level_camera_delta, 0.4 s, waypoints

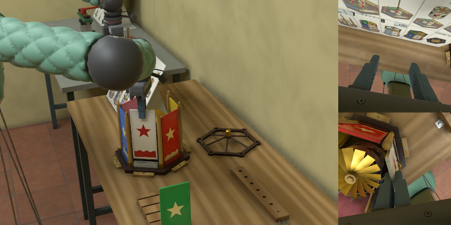R -116 708 1490, 0 100 0, -17 0 -98, 4. L -235 648 1924, 0 100 0, 33 0 -94, 50. Base. Camera 920, -2 43 90, 100 4 0

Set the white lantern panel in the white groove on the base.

R499507500500500500496 L500500500500500500500 B500500500
